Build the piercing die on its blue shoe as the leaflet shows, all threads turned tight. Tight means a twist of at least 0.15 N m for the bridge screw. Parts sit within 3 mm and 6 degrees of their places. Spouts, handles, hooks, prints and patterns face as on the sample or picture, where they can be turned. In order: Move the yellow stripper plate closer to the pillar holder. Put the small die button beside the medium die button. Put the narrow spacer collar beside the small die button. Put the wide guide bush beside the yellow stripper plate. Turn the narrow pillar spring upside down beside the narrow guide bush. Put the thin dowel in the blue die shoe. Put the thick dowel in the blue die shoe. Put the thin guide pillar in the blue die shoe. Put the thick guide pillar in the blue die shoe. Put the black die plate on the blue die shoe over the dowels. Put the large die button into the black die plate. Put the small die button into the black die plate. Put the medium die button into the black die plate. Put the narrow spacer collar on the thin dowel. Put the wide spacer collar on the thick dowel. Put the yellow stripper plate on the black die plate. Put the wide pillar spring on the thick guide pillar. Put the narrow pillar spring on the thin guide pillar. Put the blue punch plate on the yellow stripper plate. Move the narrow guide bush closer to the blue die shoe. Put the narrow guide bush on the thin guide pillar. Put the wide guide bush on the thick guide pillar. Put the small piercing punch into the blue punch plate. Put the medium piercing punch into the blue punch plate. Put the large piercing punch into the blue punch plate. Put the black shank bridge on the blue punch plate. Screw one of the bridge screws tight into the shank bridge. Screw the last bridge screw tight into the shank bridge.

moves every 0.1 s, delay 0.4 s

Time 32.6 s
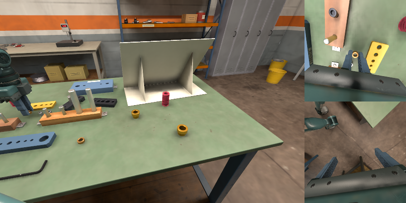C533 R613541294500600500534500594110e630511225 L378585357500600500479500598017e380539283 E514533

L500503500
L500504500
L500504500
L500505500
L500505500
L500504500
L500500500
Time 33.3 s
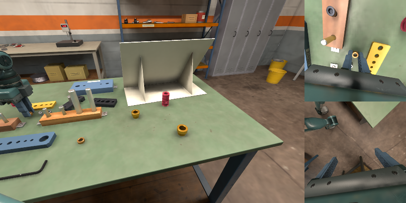C533 R613541294500600500534500594110e630511225 L378586357500600500479500598017e379540282 E514533

hold
hold
hold
hold
hold
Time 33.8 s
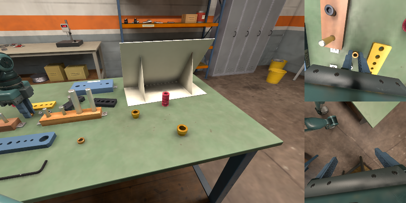C533 R613541294500600500534500594110e630511225 L378587357500600500479500598017e379540282 E514533

L500500500500500500513
hold
hold
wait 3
L500485500
L502469498
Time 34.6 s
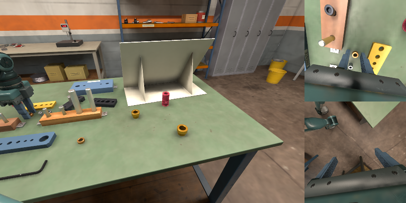C533 R613541294500600500534500594110e630511225 L378587357500600500479500598030e379540282 E514533

L509457489
L515453481500500500518
L518464479
L521479480499501500500
L523486481499502500500
L524488482500502499500
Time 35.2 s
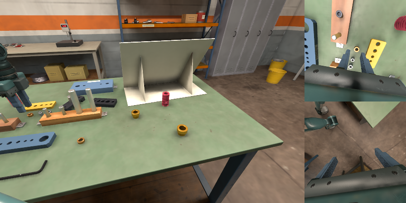C533 R613541294500600500534500594110e630511225 L380572354500600501479499598030e379538281 E514533

Re500500499 L525491483500502499500e497497492
L525494484499502500500e499494494
L529495483499502500500e499494493
L529495484500502499500e499496495
L537496483500503499500
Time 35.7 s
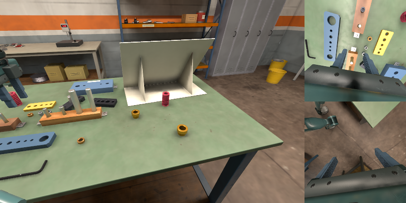C533 R613541294500600500534500594110e630511225 L392562344500600501482499598048e377539277 E514533

L550497478500504500500
L559499477500505500500e504490508
L562500479500505499500e508484514
L564502482499505499500e512475518
L565503484499505499500e517469522
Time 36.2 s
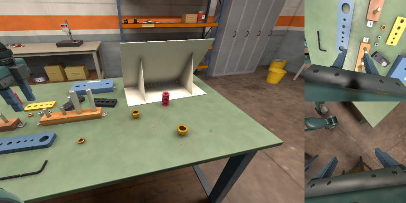C533 R613542294500600500534500594110e630511225 L410559334500600500486500599048e377536275 E514533

L565505487500504499500e523465525
L565506489500505499500e530461527
L566506492500505499500e538461530
L567506495500505499500e545465532
L567507497500505498500e552470532
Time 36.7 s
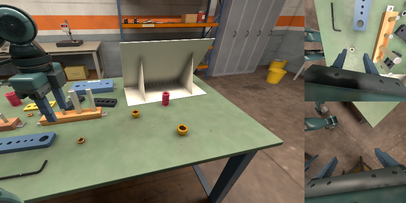C533 R613541294500600500534500594110e630511225 L444560323499600500495500600048e385522286 E514533

L567508500500505498500e556476531
L567509503500505499500e561482529
L568510506500505499500e563489526
L567511510500506498500e564497523
L566512514500506498500e563504520
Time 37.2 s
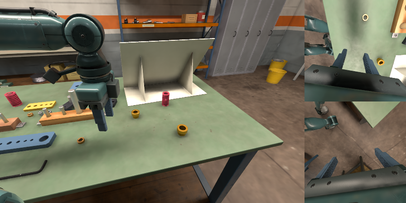C533 R613541294500600500534500594110e630511225 L483564320499600500505500600048e411503302 E514533

L560514518500505499500e558510517
L552516520500504499500e551514513
L539517518
L524518514
L512513509501501499500
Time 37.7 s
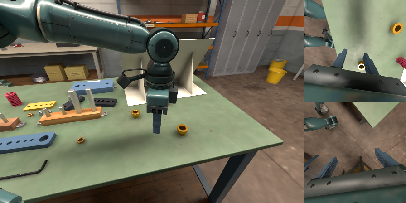C533 R613541294500600500534500594110e630511225 L514570324499600500513500599048e445502314 E514533

L505506504
L502501501500501499500
hold
L500500500
L501503501
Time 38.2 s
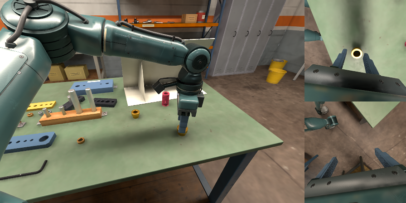C533 R613541294500600500534500594110e630511225 L529578331499600500516500599048e457508317 E514533

L503508503
L503512503
L502513501500500500473
L500509500
L500504500
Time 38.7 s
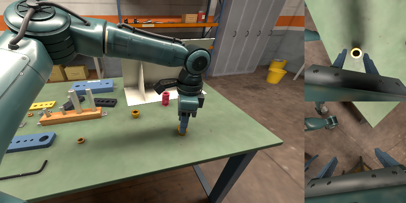C533 R613541294500600500534500594110e630511225 L529579332500600500517500599048e458509318 E514533

hold
hold
hold
L495489499e494491496
L486479497
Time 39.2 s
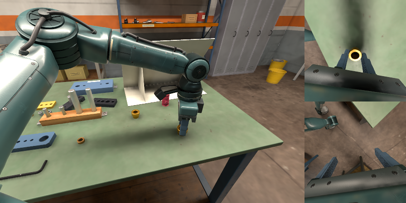C533 R613541294500600500534500594110e630511225 L530583333500600500517500599035e458511318 E514533

L469475495500498500500
L453479494500497500500
L443483495500497500500e444489488
L439486497500497500500e442493485
L438489499499496501500e442500483
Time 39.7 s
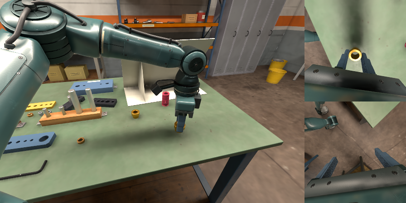C533 R613541294500600500534500594110e630511225 L523576331500600500516500599035e451506317 E514533

L437491501499496501500e443505480
L438492502500496501500e445510477
L437492503500496501500e447514474
L437493505500496501500e450519472
L437493506500496501500e455523472
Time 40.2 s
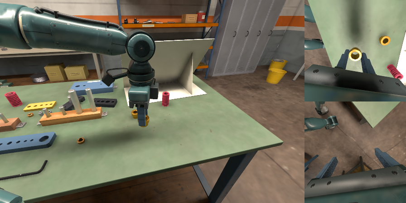C533 R613541294500600500534500594110e630511225 L490569330500600500509500600035e419505308 E514533

L437494507500495501500e460526472
L437494508500495501500e465527472
L437494508500496501500e470529473
L437495509500496501500e476527475
L437496511500496501500
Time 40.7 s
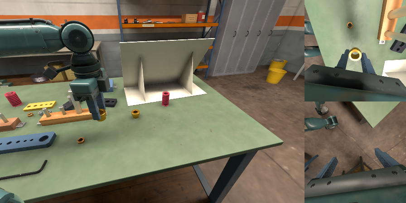C533 R613541294500600500534500594110e630511225 L456565333500600500501500600035e392516293 E514533

L437496511500496501500
L437496512500496501500
L437497513500495501500
L437499514500495501500
L437500515500496501500
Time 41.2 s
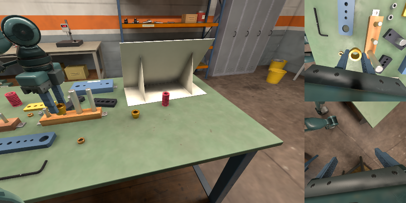C533 R613541294500600500534500594110e630511225 L422563338501600500494500600035e379531280 E514533

L437502516500496501500
L438504517500495501500
L440510519500495501500
L444517520500496501500
L456526518500497501500
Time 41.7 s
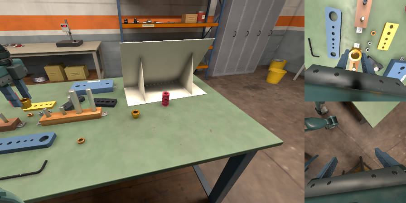C533 R613541294500600500534500594110e630511225 L388563346501600500486500599035e377537277 E514533

L470533514
L484532509501499502500
L494525504
L499513501
hold
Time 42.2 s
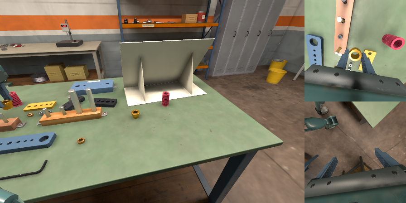C533 R613541294500600500534500594110e630511225 L363574355501600500479501598035e381534284 E514533

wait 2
L500500500
L500501500
L500503500
L500504500
L500504500
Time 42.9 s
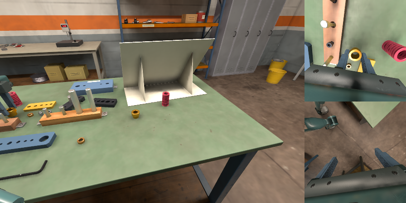C533 R613541294500600500534500594110e630511225 L361581356500600501479499598035e380536284 E514533

L500504500
L500504500
L500504500
L500500500
hold
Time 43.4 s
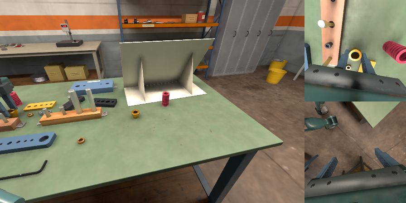C533 R613541294500600500534500594110e630511225 L361583356500600500479499598035e380537284 E514533

hold
hold
hold
hold
L500500500500500500514
hold
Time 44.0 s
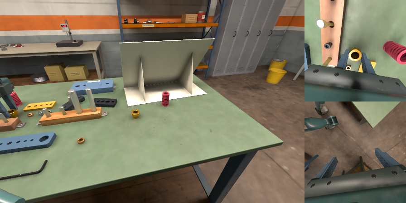C533 R613541294500600500534500594110e630511225 L361583356500600500479499598035e380537284 E514533

hold
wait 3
L500486500
L502471500
L508458498
L515451496500498500500
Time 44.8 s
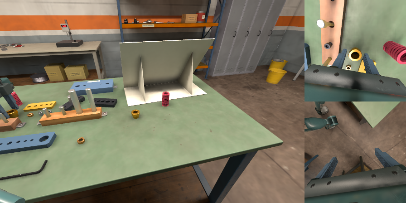C533 R613541294500600500534500594110e630511225 L361583356500600500479499598049e380537284 E514533

L529454495500494499500
L543462495500490499500
L553472496500487499500e501491498
L559481497500484498500
L562489499500483498500
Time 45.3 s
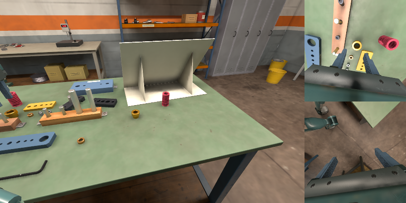C533 R613541294500600500534500594110e630511225 L366564355500600501476499597049e381532284 E514533

L563494501500482498500
L564496503500482498500
L564499504501483498500e511486512
L563501505501483498500e514483514
L563501506501482498500
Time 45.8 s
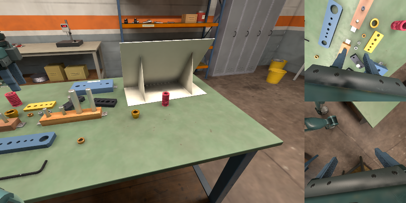C533 R613541294500600500534500594110e630511225 L400551353502600502448499585049e383528286 E514533

L563502507501482498500
L563503508501483498500
L563504509501483498500e529482522
L563505510502482498500e534480522
L562505511502482498500e537483522
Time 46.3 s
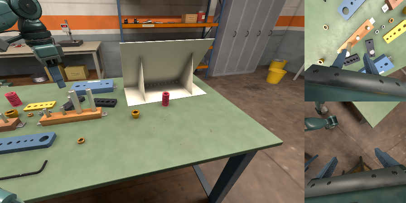C533 R613541294500600500534500594110e630511225 L431550356502600505425499566049e392519295 E514533

L561505512501482498500e542486523
L561506513502482499500e547488523
L561507514502482499500e550491521
L560508515502481499500e553494519
L559509517502481499500e557498516
